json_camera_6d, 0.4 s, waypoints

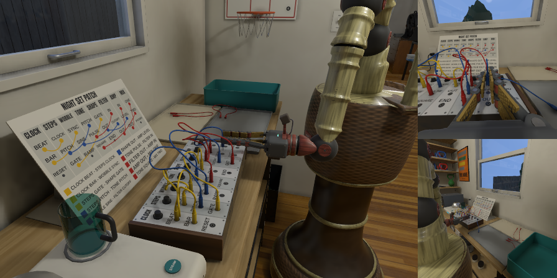R 57 0 866, -97 -9 21, 23 -42 88, 8. Base. Camera 1318, 0 -91 -42
{"arm": {"position": [0.057, 0.000, 0.866], "rotation": [-0.005, -0.904, -0.428, 0.230, -0.417, 0.879], "gripper": 0.008}, "base": [0.000, 0.000, 0.000]}

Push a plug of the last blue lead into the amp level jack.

{"arm": {"position": [0.055, 0.010, 0.870], "rotation": [-0.006, -0.896, -0.444, 0.230, -0.434, 0.871], "gripper": 0.000}, "base": [0.000, 0.000, 0.000]}
